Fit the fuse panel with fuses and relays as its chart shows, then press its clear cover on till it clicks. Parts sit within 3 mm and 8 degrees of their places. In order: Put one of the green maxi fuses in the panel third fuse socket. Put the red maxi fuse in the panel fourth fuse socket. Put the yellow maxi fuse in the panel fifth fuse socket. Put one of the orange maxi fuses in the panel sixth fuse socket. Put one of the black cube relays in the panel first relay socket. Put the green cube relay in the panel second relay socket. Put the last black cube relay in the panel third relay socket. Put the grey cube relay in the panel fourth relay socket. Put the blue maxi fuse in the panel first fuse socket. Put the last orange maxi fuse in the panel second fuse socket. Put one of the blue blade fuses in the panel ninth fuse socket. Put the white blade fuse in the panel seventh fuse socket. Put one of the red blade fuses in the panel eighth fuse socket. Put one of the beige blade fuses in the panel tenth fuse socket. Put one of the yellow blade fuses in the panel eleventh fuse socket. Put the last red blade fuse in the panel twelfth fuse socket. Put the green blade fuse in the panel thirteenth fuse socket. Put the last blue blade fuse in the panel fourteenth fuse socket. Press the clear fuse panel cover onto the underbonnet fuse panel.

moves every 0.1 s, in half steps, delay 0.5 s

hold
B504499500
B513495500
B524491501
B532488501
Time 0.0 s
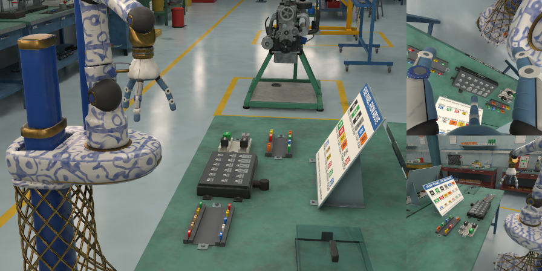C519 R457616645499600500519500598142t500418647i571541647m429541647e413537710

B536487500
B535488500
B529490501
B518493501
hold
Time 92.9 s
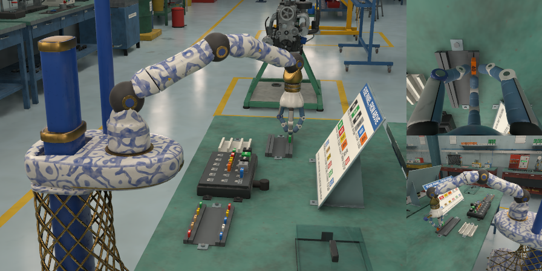C519 R580669755500600500576500435019t500483646i515508647m485509647e510585720

R500500498m510494494
Ri491494495
R500498500t500508496
R500492500m509495495
R498482500i490494494
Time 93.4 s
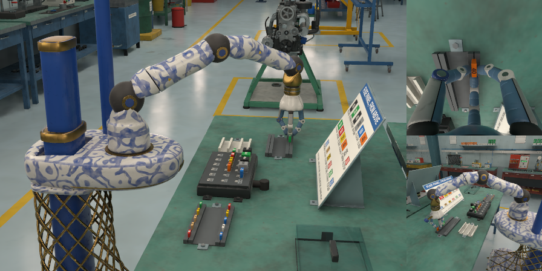C519 R580671755500600500576500435008t500487645i510506644m490506644e511586720

R497466495m510495495
R494450488t500509496
R485440468i489493494
R474442443m510494494
R464452422
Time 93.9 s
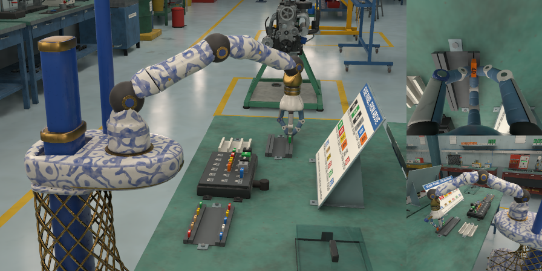C519 R580670755500600500576500435006t500488645i509505644m491505644e510585719

R457464410
R455474406e456438439
R456478402
R454484402
R454488402
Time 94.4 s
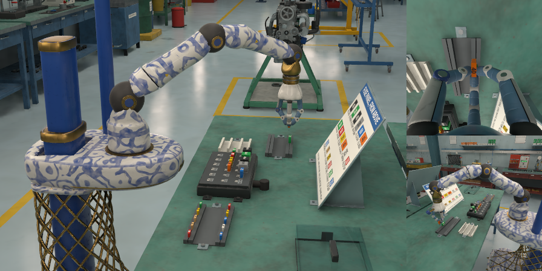C519 R576657746501600500576500435006t500488645i509505644m491505644e503570711

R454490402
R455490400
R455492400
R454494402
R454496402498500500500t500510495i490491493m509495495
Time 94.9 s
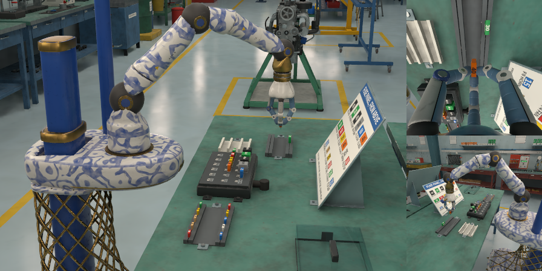C519 R564651721501600501576500435006t500488645i509505644m491504644e491556697

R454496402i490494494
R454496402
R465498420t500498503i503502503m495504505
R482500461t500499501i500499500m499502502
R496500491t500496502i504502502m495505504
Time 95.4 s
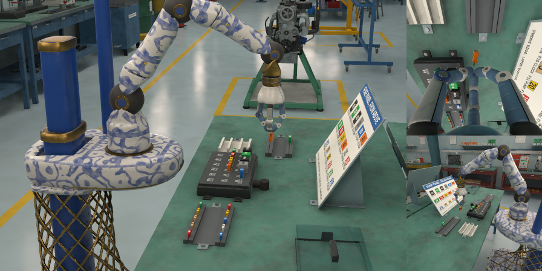C519 R551649694500600501576500435000t500491644i506504643m495501641e478548688

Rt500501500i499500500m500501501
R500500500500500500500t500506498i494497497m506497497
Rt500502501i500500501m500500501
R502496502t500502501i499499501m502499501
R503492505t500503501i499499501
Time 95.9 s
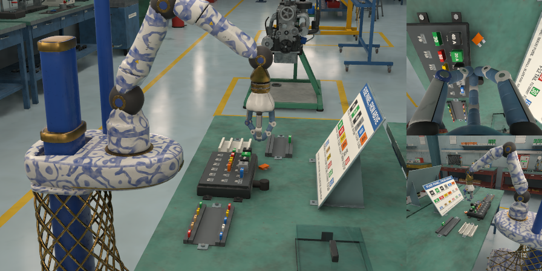C519 R543649676501600500576500435002t500489645i508504645m493503645e473545684

R509502516500504500500t500505500i497498501m504498500
R514516530500508500500i496498500
R520536537500512500500t500505498i495497497m506496497
R522554538500516500500t500506497i494496496m507496496
R516568530500518500500
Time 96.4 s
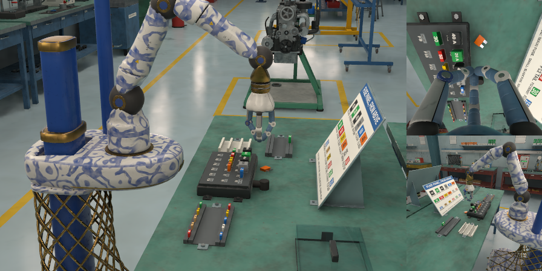C519 R543648676501600500576500435001t500491647i508504646m493504647e473545685

R508574518500518500500
R502566509500516500500
R502554502500512500500
R500538500500508498500
R498526498500506498500
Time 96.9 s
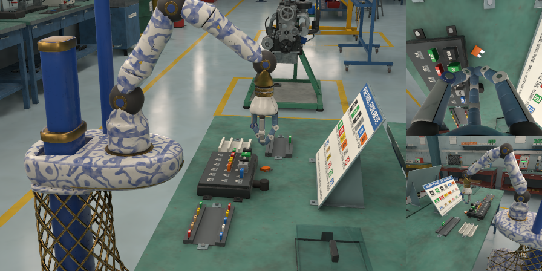C519 R548657684500600500569500428000t500493647i507504647m494504647e481550686

R498514500
R500508500t500505497m506496497
R500504500500500500500i495497497
hold
R500500500
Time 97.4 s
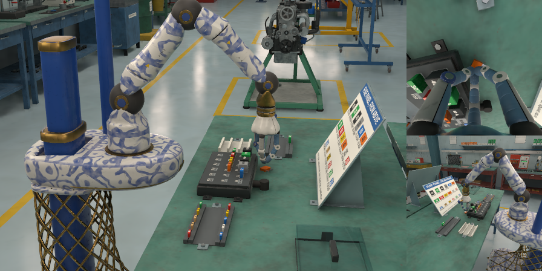C519 R548672686500600500560500420000t500493647i507504647m494504647e489555686

Rm506497497
Rt500504498
hold
hold
R500502500
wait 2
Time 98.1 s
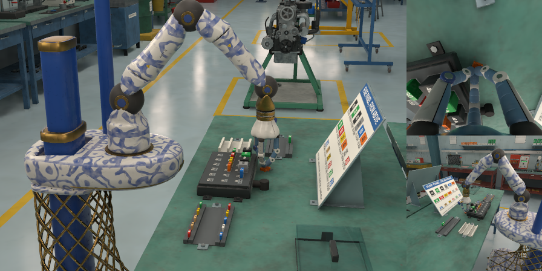C519 R548673686500600500559500420000t500493647i507504647m494504647e489555686

hold
hold
R500502500
hold
Rm505497497
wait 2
R500502500
hold
R500502500
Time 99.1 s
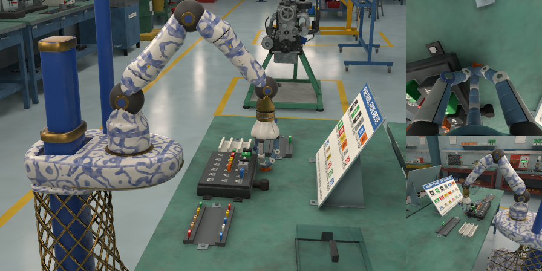C519 R548674686500600500559500420000t500493647i507504647m494504647e490555686

hold
hold
R500504500m505498497
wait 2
Rt500506497i492495496m508496496
hold
Rt500507497m508495496
hold
Rm509495495
hold
R507504506t500508496i492495495m509494495
R515504514
R521504517
R521504517
R521504515i491495495m510494495
R521504515t500509495i490494494m511494494
R514504511t500510495i489494493m512493493
Rt500511494i488493492m513493492
R502500500t500511494i487493492m514492492
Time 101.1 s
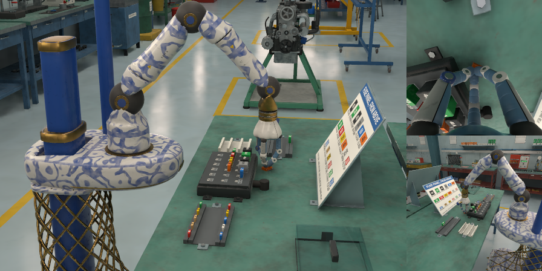C519 R551674688500600500559500420000t500493647i506504647m494503647e492557688

R500494500t500512494i487492492m514492491
R500480500t500507496i491495494m509494494
R500468500t500502498i496498498m503498497
R500458500t500493499i505503499m494503499
R500456500t500498500i501501500m498501500
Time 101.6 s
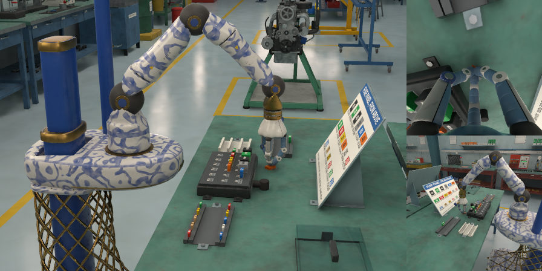C519 R555674691500600500559500420000t500493647i506503647m494503647e494558689

R500464500t500494500i506503500m494503500
R500474500t500497500i504502500m497502500
R500486500t500492500i508504500m493504500
Rt500488500i511506500m489506500
Rt500484500i514508500m486508500
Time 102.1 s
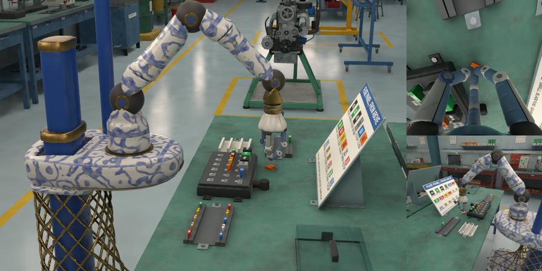C519 R555667691500600500560500420003t500490646i508504646m492505646e489555689

R500500500m489507500
hold
hold
hold
hold
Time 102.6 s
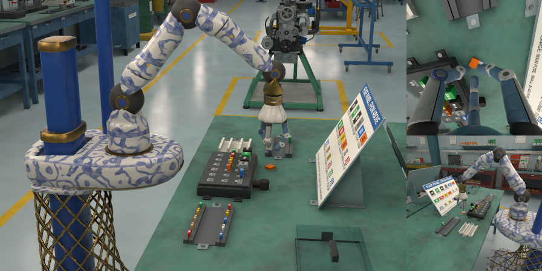C519 R555662691500600500559500420026t500478647i518510646m482510646e488554689

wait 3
R500486500
R500476500
R500482500
hold
hold
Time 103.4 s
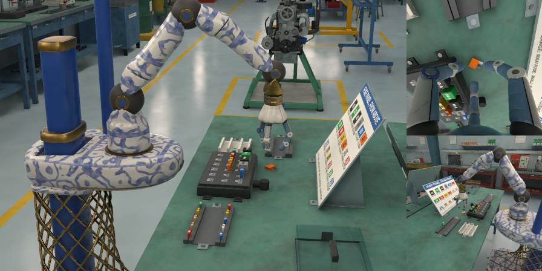C519 R555662691500600500559500420045t500469647i526515646m474516646e488554689

hold
Rt500499500m499500500
Rt500492503i507504503m493503503
Rt500476505i521512505m479512505
Rt500460502i535520502m466520502
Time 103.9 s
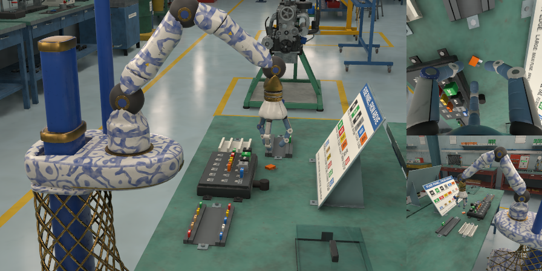C519 R555659691500600500559500420045t500469647i526515646m473516646e486553689

Rt500460497i536521497m465521497
Rm475514495
Rt500488496
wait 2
Ri501501500
Rt500506501i497499500m503499500
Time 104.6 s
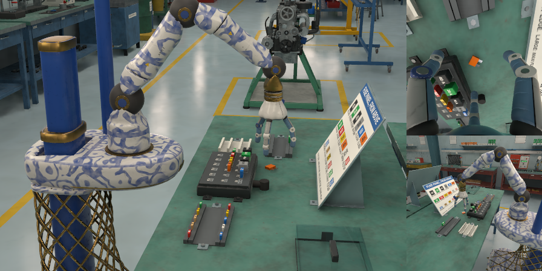C519 R555659691500600500559500420138t500422648i567538648m434538648e486553689

Rt500514501i492496500m508496500
Ri490494500m510494500
Rt500509500i491494500m510494500
Rt500505500i497498500m503498500
Ri496498500m504498500
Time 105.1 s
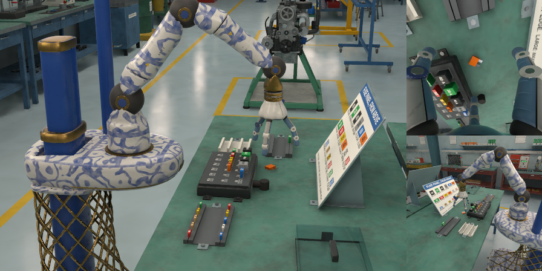C519 R555659691500600500559500420142t500419646i570540647m430540647e486553689

Rt500496500i495498500m505497500
Rt500504501i484491501m516491501
Rt500501499i499500500m501500500
Rt500507499i495497500m505497500
Rt500499499i500500499m500500499
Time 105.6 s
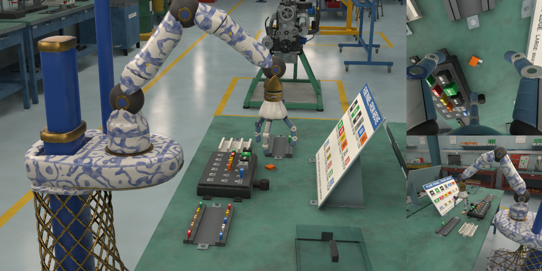C519 R555659691500600500559500420118t500435647i559534647m441534647e486553689

Rt500504500i493496499m507496499
Rt500509500i492495500m508495500
Rt500513500i496497500m504498500
Rt500511500i496498500m504498500
Rt500502500i493496499m507496499
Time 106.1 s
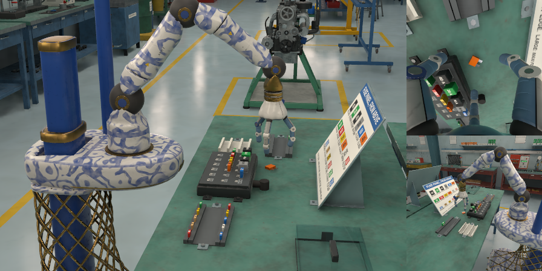C519 R555659691500600500559500420102t500438647i549529647m451529647e486553689

Rt500495500i498499500m502499500
Rt500500499
Rt500505500i496497500m504497500
Rt500513498i486492497m514492497
Rt500503500i496498497m504498497
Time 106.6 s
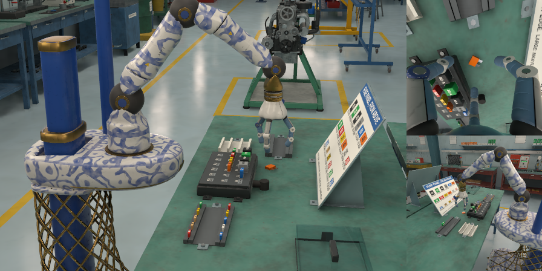C519 R555659691500600500559500420081t500450647i541524647m459524647e486553689

Rt500504498i496498492m504498492
Rt500506493i495497488m505497488
Rt500512489i497498492m501499494
Rt500510489i498499494m502499494
Rt500503497i499499498m501499498
Rt500499500m502499498
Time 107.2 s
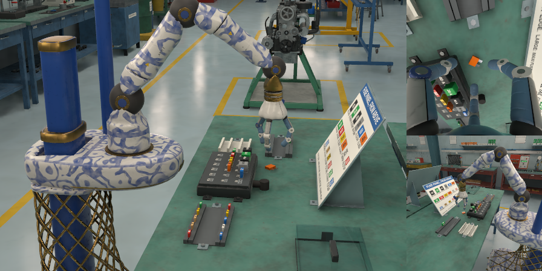C519 R555659691500600500559500420063t500455646i532519644m468519644e486553689

Rt500500499m501499499
Rt500502497
Rt500504499i496498498m504498498
Rt500507499i489494495m511494495
Rt500501500i500501500m501500500
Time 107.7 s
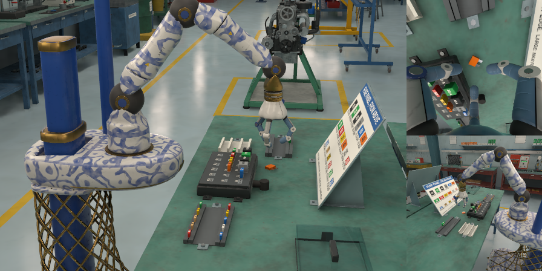C519 R555659691500600500559500420049t500467635i527516633m472516633e486553689

Ri504502502m496502502
Rt500497500
hold
Rt500499500i502501500
R498498502
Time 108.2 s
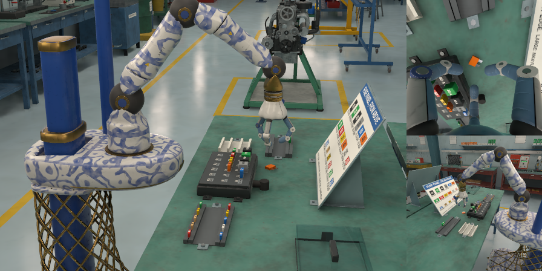C519 R555659691500600500559500420035t500472633i521512630m479512630e486553689

R493500505
R484518507500498500500
R477540509500496500500
R482552506500496500500
R491552504500496500500
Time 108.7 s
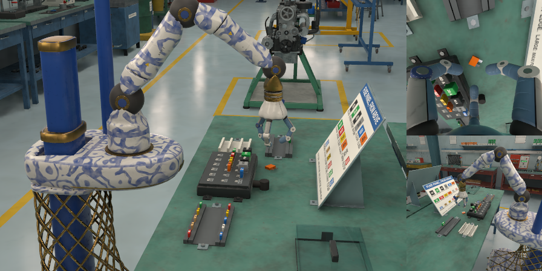C519 R555659691500600500559500420046t500469633i527515633m473515633e486552689

R496542501
R498526502500498500500
R498514500
R500508500
hold
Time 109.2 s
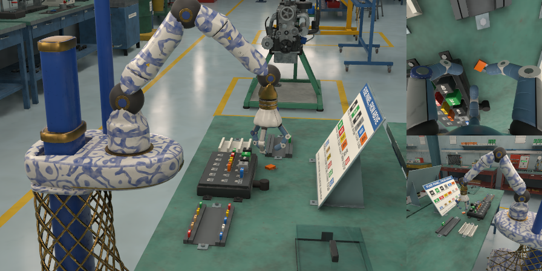C519 R551669693500600500562500421047t500469633i528516633m473515633e489554690

hold
R500500500t500499500
hold
hold
R501514496500498500500
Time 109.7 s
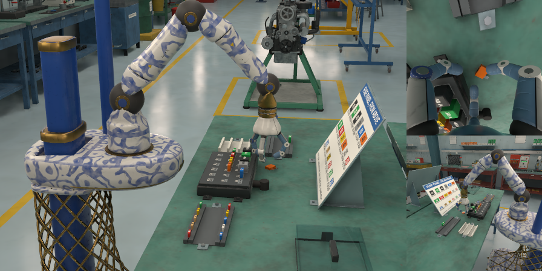C519 R550673693500600500562500422047t500469633i528516633m473515633e491556690

R503526495
R501532494
R501526496
R498518498
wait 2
R498502500
hold
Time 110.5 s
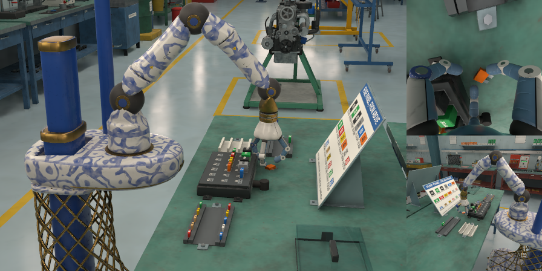C519 R551678692500600500563500422047t500468632i528516633m473515633e494559689

hold
hold
hold
hold
R498502498
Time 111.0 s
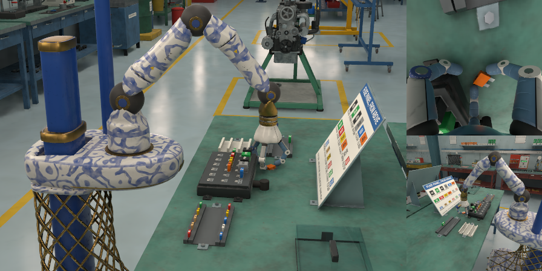C519 R551680692500600500563500422047t500468632i528516633m473515633e495559689

hold
hold
Rt500499501
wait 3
R498502500t500500501
hold
Rt500500502
hold
hold
Rt500504500i496498500m504498500
Rt500509499
Ri496498500m505497500
Ri496498500m504497500
Ri496498500m504498500
Rt500499500i499500500m501500500
Rt500501498i498499498m503499498
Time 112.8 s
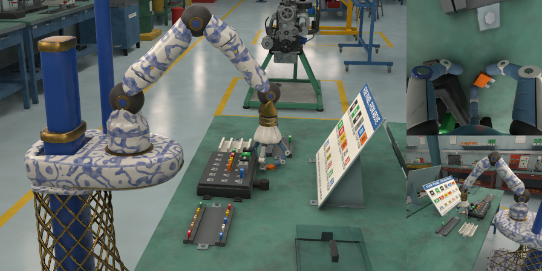C519 R551680692500600500563500422043t500470634i526515633m475515633e495559689

Rt500503498i495497497m505497497
Rt500505497i493496496m507496496
hold
hold
hold
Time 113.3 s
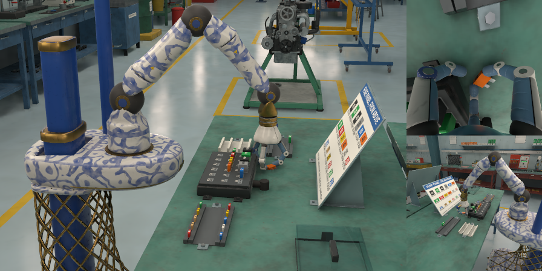C519 R551680692500600500563500422033t500476633i522513632m479512632e495559689

hold
R500500500t500501500
hold
hold
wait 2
R498496498
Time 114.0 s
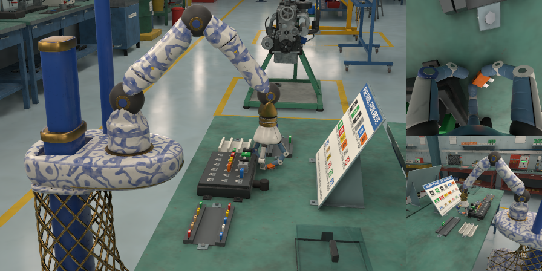C519 R551680692500600500563500422028t500480630i522510631m480509632e495559689

R499490496
R500484498
R500480498
R498478498
R498478500
R498486500
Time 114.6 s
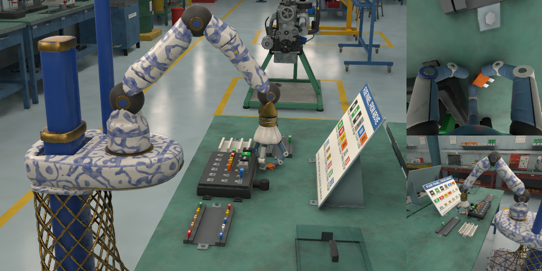C519 R551680692500600500563500422028t500480631i522510631m480509631e495559689

hold
hold
hold
R500492498
R500482500
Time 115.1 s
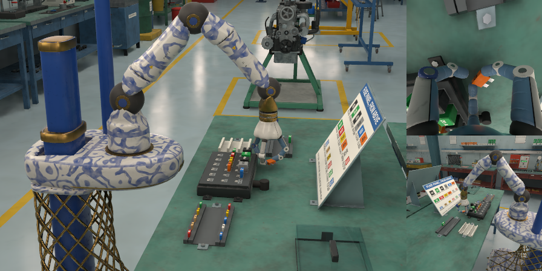C519 R551675692500600500563500422028t500480631i522510631m480509631e492557690

R500470500500506500500
R498458502500516500500
R490446508500524500500
R478442516500528500500
R464450523500530500500
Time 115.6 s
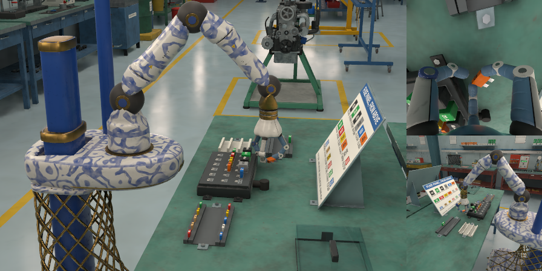C519 R551673692500600500563500422028t500480630i522510631m480509631e491556689

R452462530500532500500
R445474537500532502500
R440484540502532502500
R438494539502532502500
R438500539502530502500
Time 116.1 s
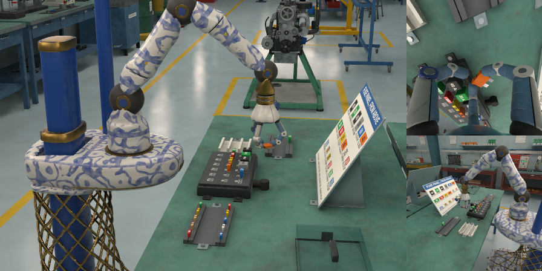C519 R547660695501600500545500411028t500480630i522510631m480509631e481549693

R440510538500530502500
R445522535500532500500
R457540527500532500500
R472552516502528502500
R488552508502524502500
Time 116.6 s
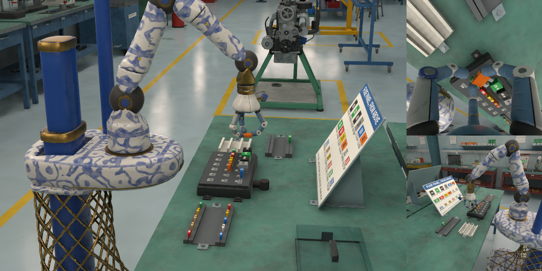C519 R531657705500600500517500401028t500480630i522510631m480509631e468543698

R496544501500520500500
R498530500500514500500
R500520500500508500500
R500510500
R500506500
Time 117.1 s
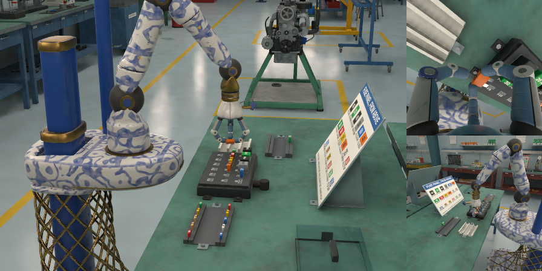C519 R521667711500600500489500401028t500480630i522510631m480509631e469543701

hold
R500502500
hold
hold
hold
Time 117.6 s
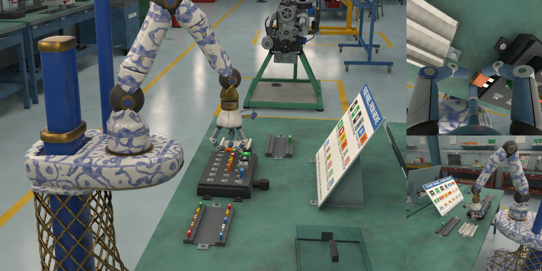C519 R521673711500600500482500402028t500480630i522510631m480509631e473545702

R500500498
hold
R498500498
hold
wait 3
R500498498
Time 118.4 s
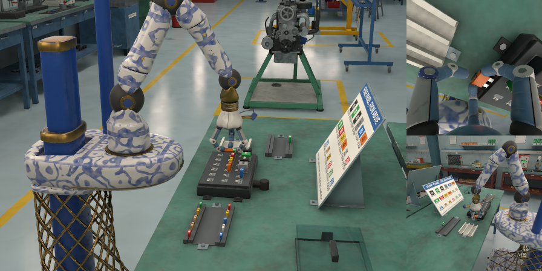C519 R521673711500600500483500402028t500480630i522510631m480509631e473545702

hold
R500500498
hold
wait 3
R500500498
hold
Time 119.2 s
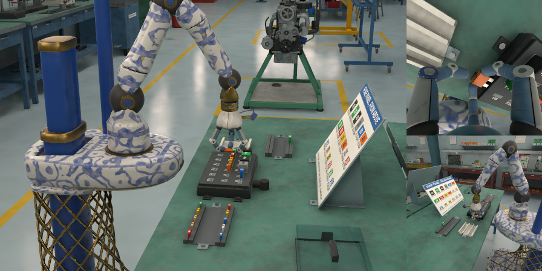C519 R521673711500600500482500402028t500480630i522510631m480509631e473545702

Rm506500497
hold
Ri494499498
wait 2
R498498498
Rt500499500m506500498
Ri495500498
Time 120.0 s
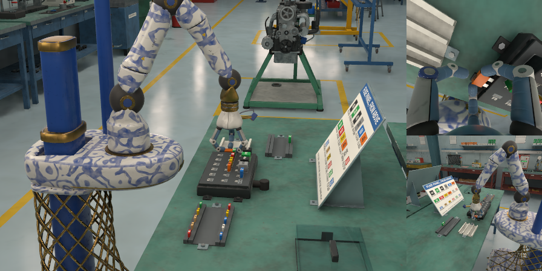C519 R521673710500600500482500402027t500481630i522510631m479509631e473545702

R500500498t500498502i497502501m502503501
Rt500498502
Ri496503502m502504502
Ri496503501
Ri496503500m503503500
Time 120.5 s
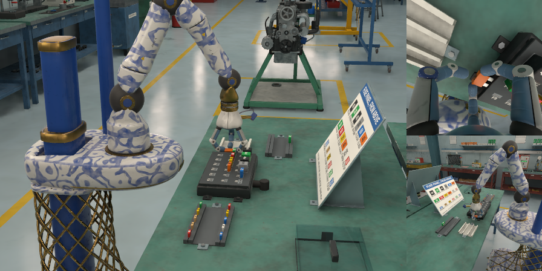C519 R521673710500600500482500402028t500480630i522509631m479508631e473545702

hold
Ri496501498m504501498
hold
R498500498i495501498m505500498
Ri495501498m505500498
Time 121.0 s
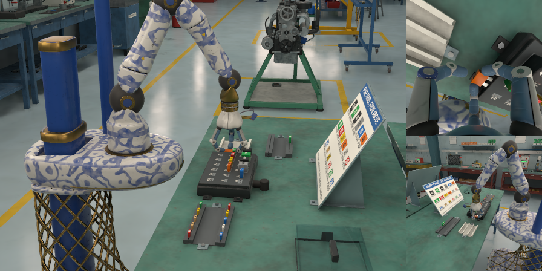C519 R521673710500600500482500402030t500478632i521512634m479512634e473545702

Ri495501497
Rm506500497
R500500498i494501497
hold
Ri493500497
Rm507500497
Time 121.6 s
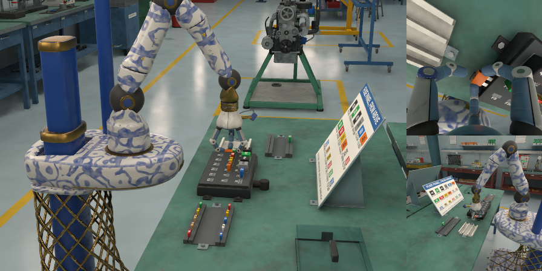C519 R521673710500600500483500402031t500478632i521512634m479512634e473545702

R498498498
R499494496
R499492496i492500497m508500496
hold
R500498498
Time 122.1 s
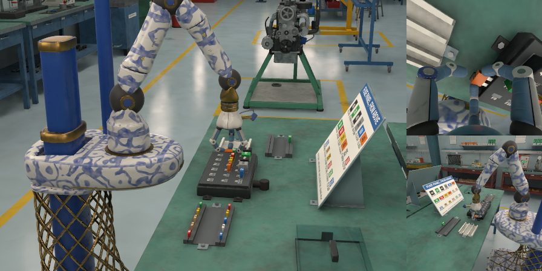C519 R521673710500600500482500402030t500478632i521511633m479512633e473545702

Ri491501497m509500497
hold
Ri490501497
hold
R500498498m510500496
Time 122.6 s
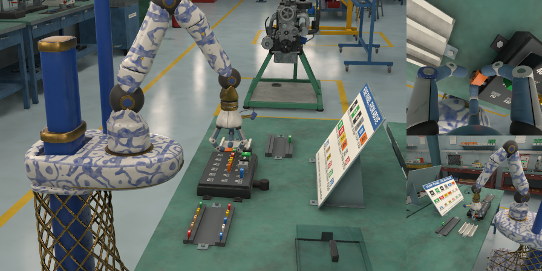C519 R521672710500600500482500402030t500478632i521511633m479511633e472545701

R501494496i490501496
R499492496
Rm511500495
Ri489501495
hold
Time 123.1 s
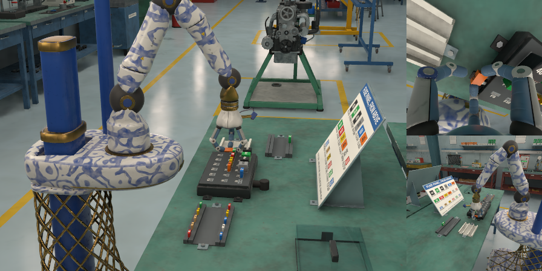C519 R521672710500600500482500402030t500478632i521511633m479511633e472545701

Rm512500495
Ri488501495
hold
R500498498m513500494
R499494494
